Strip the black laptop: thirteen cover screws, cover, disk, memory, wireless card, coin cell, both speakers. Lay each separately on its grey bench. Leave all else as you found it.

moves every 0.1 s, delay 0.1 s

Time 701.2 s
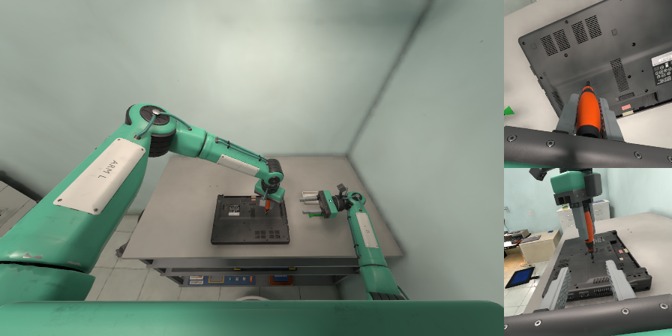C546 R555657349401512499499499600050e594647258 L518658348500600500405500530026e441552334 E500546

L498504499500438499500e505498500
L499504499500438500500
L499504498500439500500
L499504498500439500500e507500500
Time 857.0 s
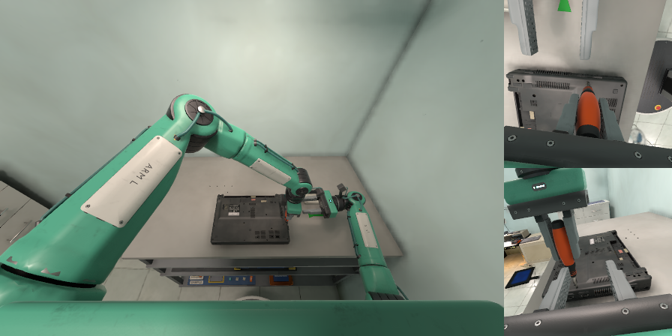C546 R554657349401512499499499600050e593647257 L539659338500600499481499402026e464548330 E500546

L497498499500555500500
L498498500501559500500
L500499499501559500500e499506500
Re500500502 L500500498500560500500
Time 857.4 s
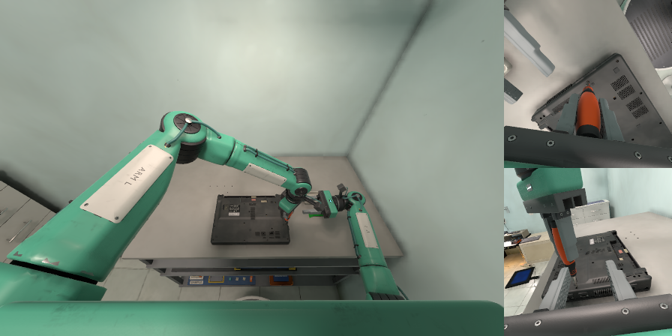C546 R555657349401512499499499600050e594647257 L539659338500600500414500449026e459557331 E500546

L499499499500561500500e498505500
Re500503502 L498499499500560500500
L499498500500561500500e499504500
L499501498500560500500
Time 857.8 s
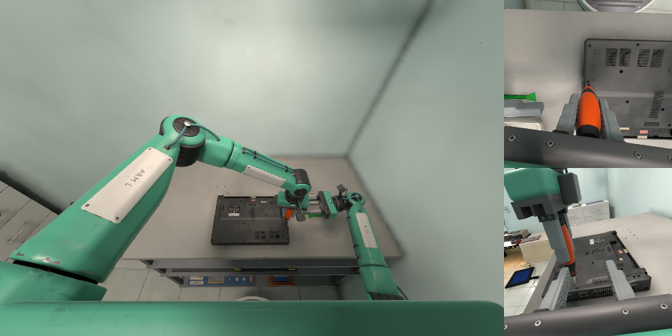C546 R554657349401512499499500600050e594647257 L539659338500600500407500536026e457558332 E500546

L500498499500560500500e500503500
L499500498500560500500
L499499499500560500500e500504500
L499499499500560500500
